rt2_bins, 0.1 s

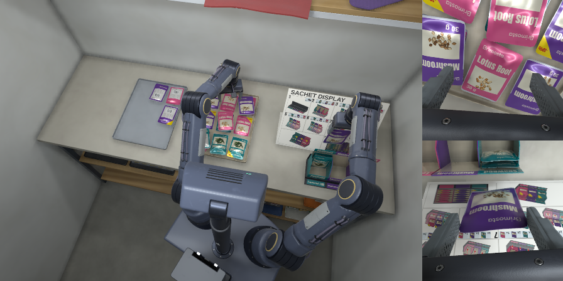R 569 -197 283, 7 3 -100, -39 92 0, 79. L 602 328 105, 0 0 -100, -58 81 0, 92. Base. Camera -134 -85 1305, 36 27 -89, 52 -85 -5

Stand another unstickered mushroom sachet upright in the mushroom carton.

0 128 128 128 128 128 128 75 128 128 128 128 128 128 42 130 115 124
